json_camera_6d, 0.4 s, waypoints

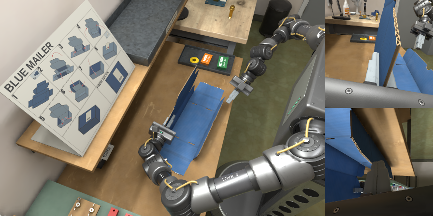R 339 -37 1248, -56 78 26, 79 61 -10, 0. L 44 41 1120, 47 -72 52, 88 45 -18, 2. Base. Camera 1073, 0 -59 -80
{"right": {"position": [0.339, -0.037, 1.248], "rotation": [0.240, -0.150, 0.959, 0.789, 0.605, -0.103], "gripper": 0.000}, "left": {"position": [0.044, 0.041, 1.120], "rotation": [0.104, -0.538, -0.836, 0.878, 0.445, -0.177], "gripper": 0.002}, "base": [0.000, 0.000, 0.000]}

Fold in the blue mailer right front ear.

{"right": {"position": [0.328, -0.043, 1.297], "rotation": [0.367, -0.223, 0.903, 0.763, 0.628, -0.155], "gripper": 0.000}, "left": {"position": [0.043, 0.042, 1.122], "rotation": [0.112, -0.538, -0.835, 0.877, 0.449, -0.172], "gripper": 0.000}, "base": [0.000, 0.000, 0.000]}
